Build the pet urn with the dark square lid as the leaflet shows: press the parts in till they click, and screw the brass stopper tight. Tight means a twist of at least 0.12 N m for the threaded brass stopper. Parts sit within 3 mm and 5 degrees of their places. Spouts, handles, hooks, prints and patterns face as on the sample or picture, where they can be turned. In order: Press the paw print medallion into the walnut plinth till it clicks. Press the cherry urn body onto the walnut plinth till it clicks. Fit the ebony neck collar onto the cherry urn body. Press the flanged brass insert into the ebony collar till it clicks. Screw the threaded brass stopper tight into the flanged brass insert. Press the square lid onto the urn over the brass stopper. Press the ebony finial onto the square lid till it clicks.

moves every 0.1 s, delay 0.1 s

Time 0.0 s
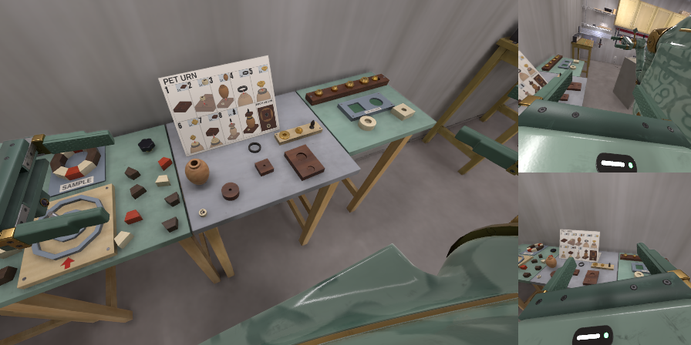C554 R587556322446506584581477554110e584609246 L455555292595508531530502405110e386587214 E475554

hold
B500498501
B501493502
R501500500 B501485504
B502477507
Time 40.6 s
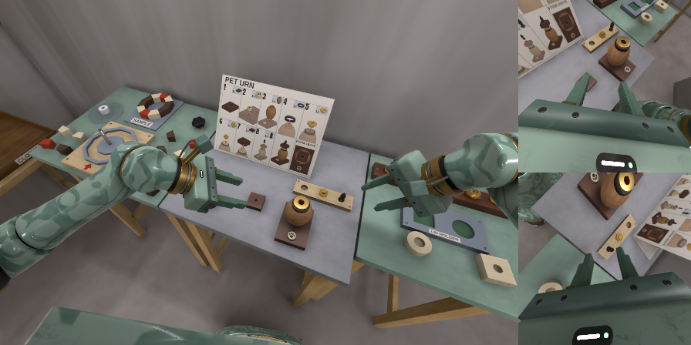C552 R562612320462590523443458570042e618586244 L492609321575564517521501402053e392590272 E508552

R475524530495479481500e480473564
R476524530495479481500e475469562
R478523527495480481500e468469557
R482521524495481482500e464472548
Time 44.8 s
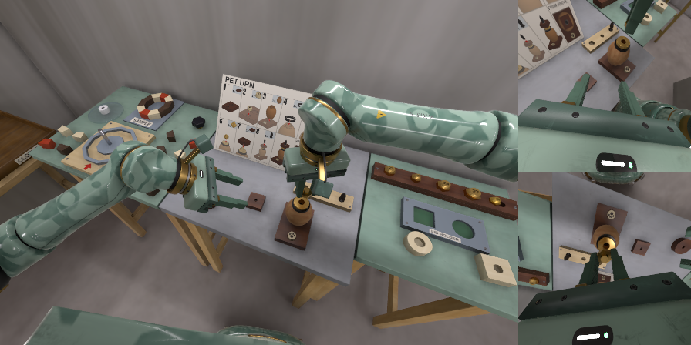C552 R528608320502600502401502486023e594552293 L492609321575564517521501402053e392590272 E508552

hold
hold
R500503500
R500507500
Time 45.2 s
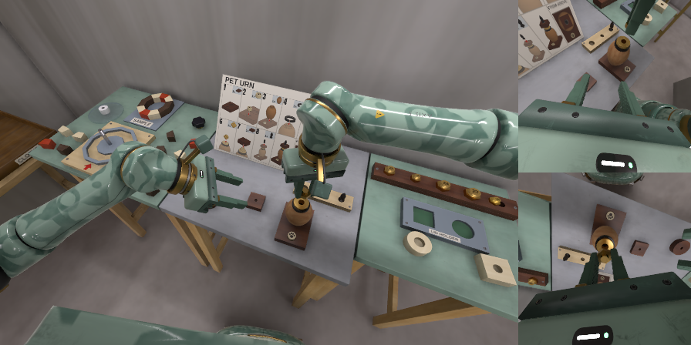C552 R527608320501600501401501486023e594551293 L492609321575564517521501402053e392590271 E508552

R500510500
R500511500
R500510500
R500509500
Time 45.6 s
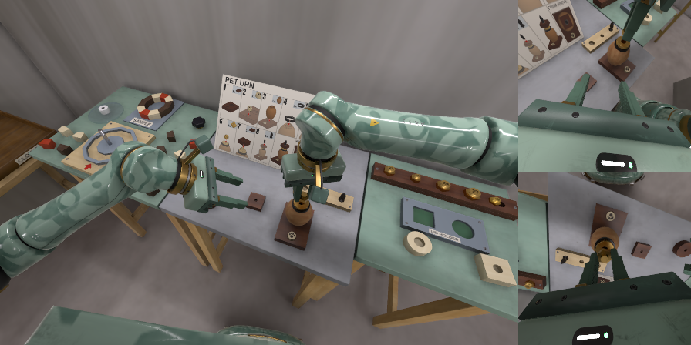C552 R527613320501600501401501486023e593553293 L492609321575564517521501402053e392590271 E508552

R500507499
R500505499
R500505500
R500505500
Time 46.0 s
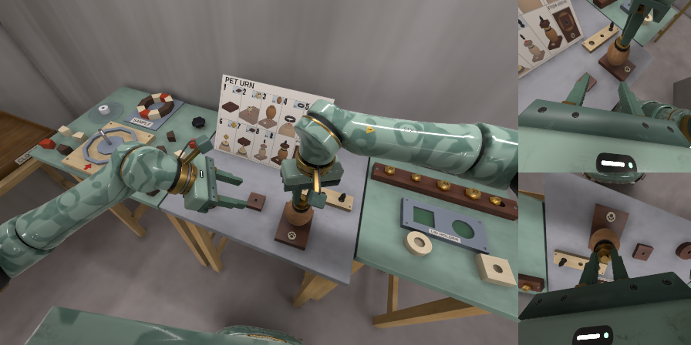C552 R527616320501600501401502486023e593555292 L492609321575564517521501402053e392590271 E508552

R500503500499505500500
R500502499500514500500
R500502499500531500500e500513497
R500502500500546500500
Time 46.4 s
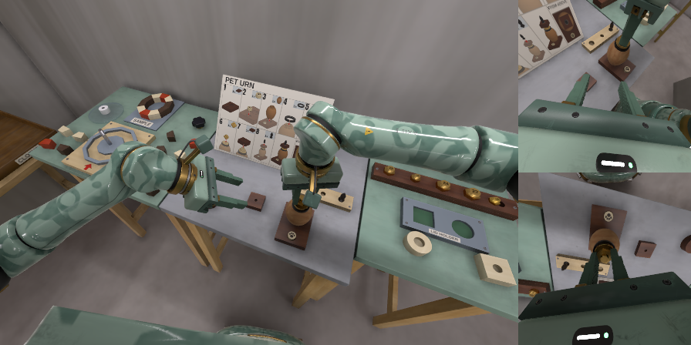C552 R527616321501600501400501501023e593556292 L492609321575564517521501402053e392590272 E508552

R500502500500554500500
R500502500500556500500
R500502499500556500500e499507498
R500502499500556500500e500502499
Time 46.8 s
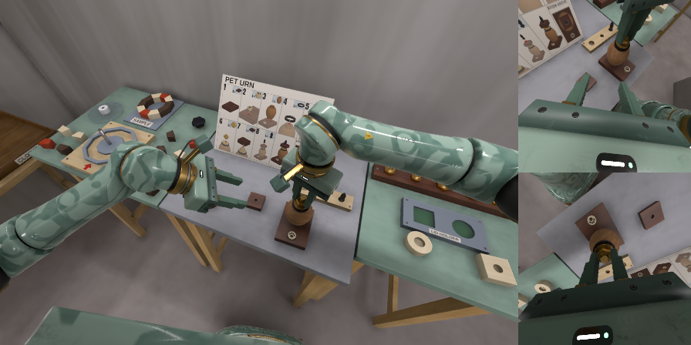C552 R527616320501600501429500571023e593562291 L492609321575564517521501402053e392590272 E508552

R499502500500555500500e500501500
R499502500500555500500e499501500
R499502500500555500500e499501500
R499502500500556500500e499502499
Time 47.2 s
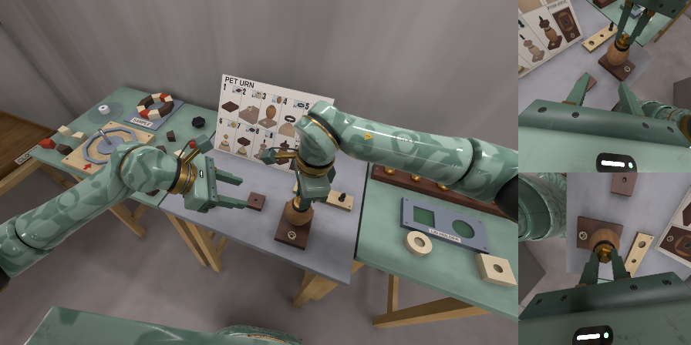C552 R527616320501600501503499600023e592562291 L492609321575564517521501402053e392590272 E508552

R500502500500556500500e499503500
R500502500500556500500e500501500
R500502500500556500500e499500500
R500502500500556500500e499501500
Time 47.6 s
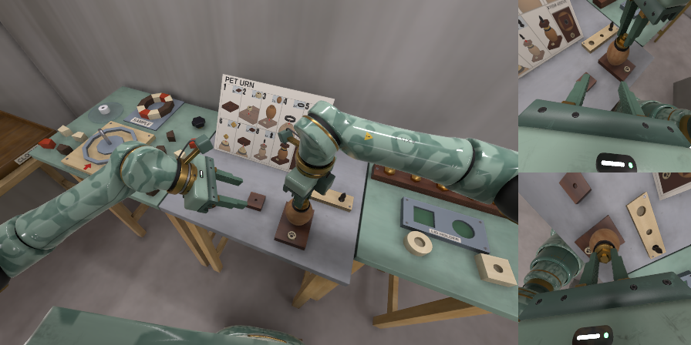C552 R527616320501600501575498566023e593562291 L492609321575564517521501402053e392590272 E508552

R500502500500556500500e499502500
R500502500500555500500e499501500
R500502500500556499500e499501500
R500502500500556500500e499502500
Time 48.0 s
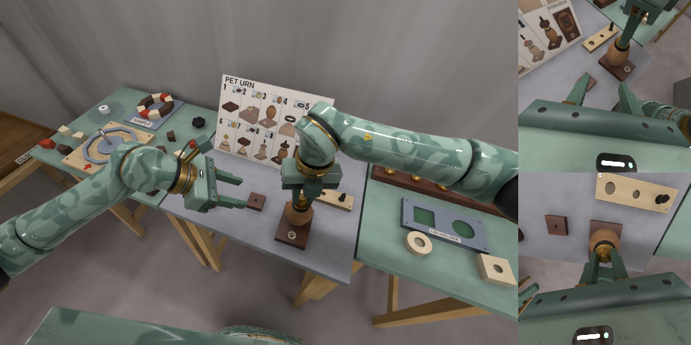C552 R527617320502600501600498492023e592562291 L492609321575564517521501402053e392590272 E508552

R500502499500556500500e500502500
R500502499500555500500e499501500
R500502499499556500500e499501500
R500502499499553500500e499503499
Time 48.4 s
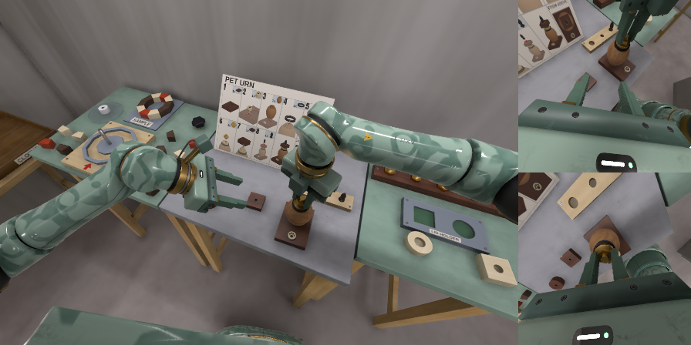C552 R527616320502600501562500422023e592562291 L492609321575564517521501402053e392590272 E508552

R500501499500537500500
R500501499500519500500e500500500
R500500499499508500500
hold
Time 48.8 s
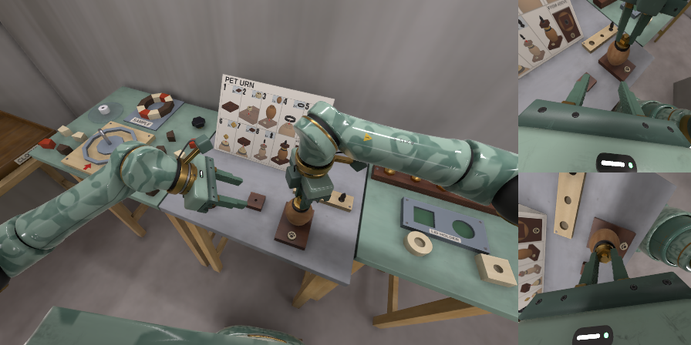C552 R527616320502600501521501402023e592563290 L492609321575564517521501402053e392590272 E508552

hold
R500501499500500500517
hold
hold
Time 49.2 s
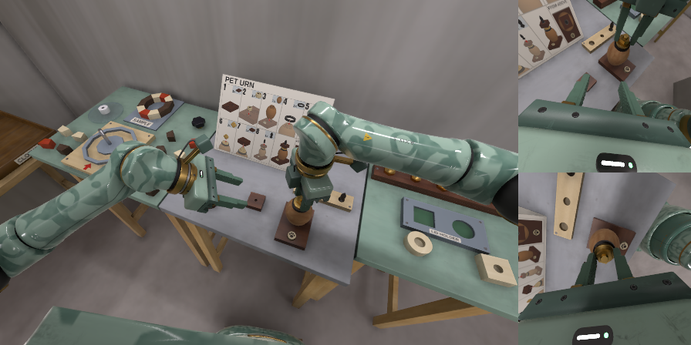C552 R527617320502600501520501402040e592562290 L492609321575564517521501402053e392590272 E508552

R500499500
R500499500500496500500
R500499500500477500500
R500499500500456500500
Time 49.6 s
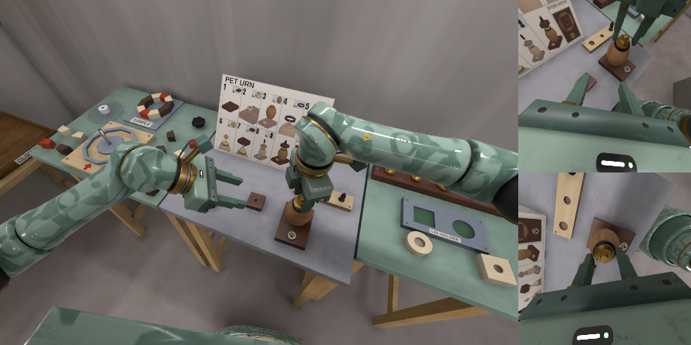C552 R527617320502600501526501403040e592562290 L492609321575564517521501402053e392590272 E508552

R500499500500446500500
R500499499500444500500
R500499499500443500500
R500500500500444500500
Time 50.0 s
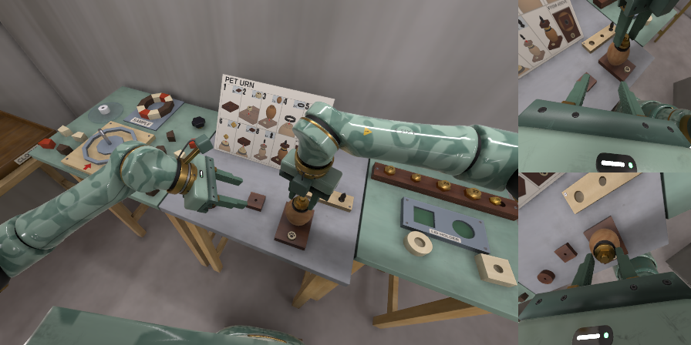C552 R527616320502600501587499450040e593556292 L492609321575564517521501402053e392590272 E508552

R500500500500444500500
R500499500500444500500
R500499499500444500500
R500499499499444501500
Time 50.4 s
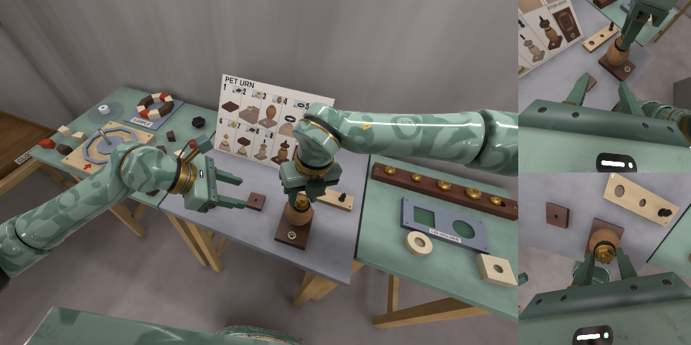C552 R527616320502600502595497531040e592548294 L492609321575564517521501402053e392590272 E508552

R500500500499444501500
R500500500500443500500
R500499500500443500500
R500499499500444500500
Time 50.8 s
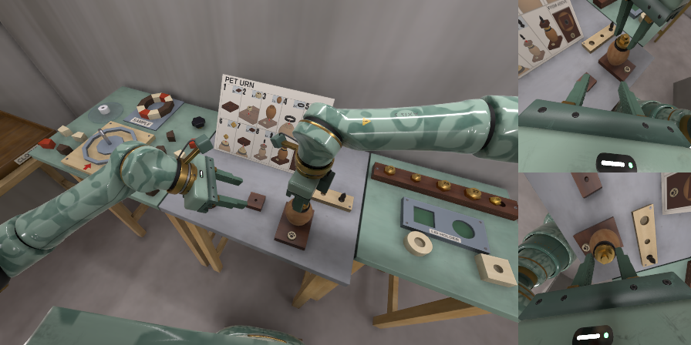C552 R527617320502600502541498591040e591542295 L492609321575564517521501402053e392590271 E508552

R500500499500444500500
R500499500500444501500
R500499500500444501500
R500500499500444500500
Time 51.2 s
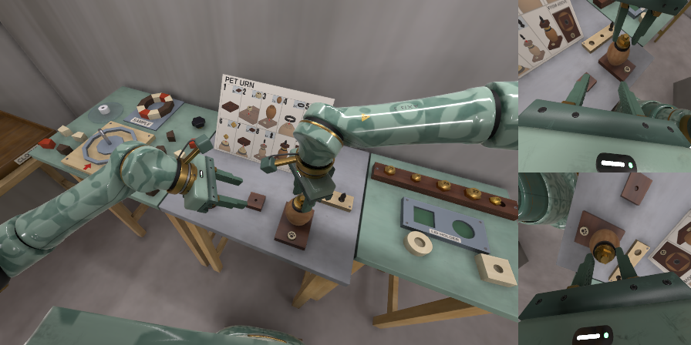C552 R527616321501600502460499592040e590537296 L492609321575564517521501402053e392590272 E508552

R500499500500443500500
R500499500500447500500
R500500500500467500500
R500500499500488500500
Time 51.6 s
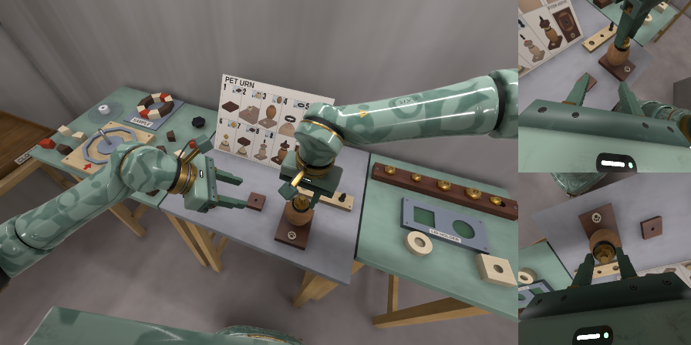C552 R527616321501600501407500538040e588532296 L492609321575564517521501402053e392590272 E508552

hold
R500499500500500500461
hold
hold
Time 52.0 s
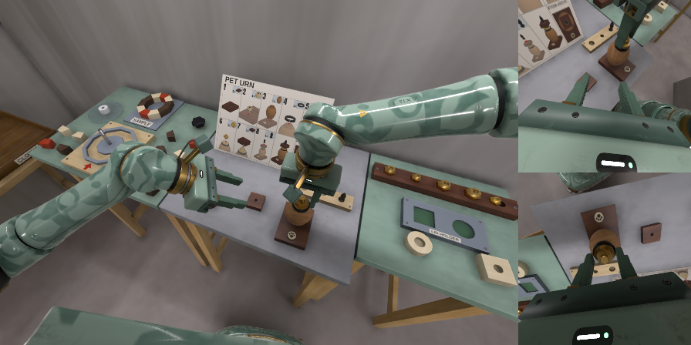C552 R527616321501600501406500533025e588531296 L492609321575564517521501402053e392590272 E508552

R500500499
R500500499500502500500
R500502499500508500500
R500505499500518500500
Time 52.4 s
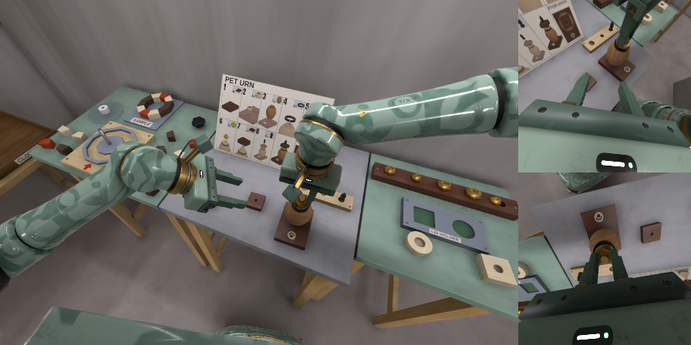C552 R527616321501600501407500536023e588532296 L492609321575564517521501402053e392590272 E508552

R500506499500534500500
R500507499499549500500
R500507499499556500500e504519499
R500508499500557500500
